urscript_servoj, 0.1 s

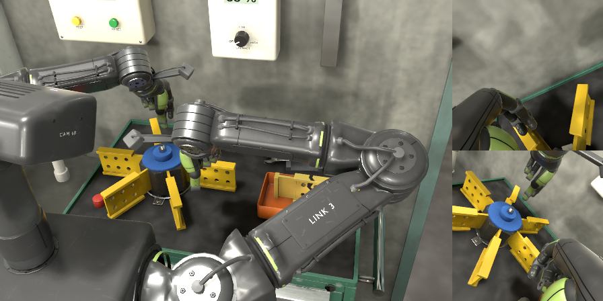R joints 114 52 -84 139 82 -84 75, 357 -124 1142, 1 0 -100, 97 26 1, 14, tips 17 26 107, 18 68 108, 6 43 74, -10 41 66, -21 39 59. L joints 105 14 -93 81 69 -81 78, 586 7 1118, 0 -5 -100, -99 -15 1, 27, tips 15 -26 124, 24 -68 125, 6 -68 125, -10 -40 66, -22 -39 60. Torso joints 458. Base. Camera -324 -349 1762, 77 18 -62, 18 -98 -6
servoj([1.9892, 0.9036, -1.4705, 2.4255, 1.4348, -1.4660, 1.3031]) # right
rq_move(217) # right
set_thumb([0.017, 0.026, 0.107]) # right
set_index([0.018, 0.068, 0.108]) # right
set_middle([0.006, 0.043, 0.074]) # right
set_ring([-0.010, 0.041, 0.066]) # right
set_little([-0.021, 0.039, 0.059]) # right
servoj([1.8288, 0.2453, -1.6244, 1.4064, 1.2052, -1.4205, 1.3565]) # left
rq_move(182) # left
set_thumb([0.015, -0.026, 0.124]) # left
set_index([0.024, -0.068, 0.125]) # left
set_middle([0.006, -0.068, 0.125]) # left
set_ring([-0.010, -0.040, 0.066]) # left
set_little([-0.022, -0.039, 0.060]) # left
set_torso([0.458])
set_base([0.000, 0.000, 0.0000])

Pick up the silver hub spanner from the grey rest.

servoj([1.9891, 0.9009, -1.4709, 2.4270, 1.4339, -1.4672, 1.3079]) # right
rq_move(218) # right
set_middle([0.007, 0.043, 0.074]) # right
set_ring([-0.010, 0.040, 0.066]) # right
set_little([-0.021, 0.040, 0.059]) # right
servoj([1.8234, 0.1897, -1.6338, 1.3237, 1.1908, -1.4083, 1.3724]) # left
rq_move(183) # left
set_index([0.024, -0.068, 0.126]) # left
set_base([0.000, 0.000, -0.0001])
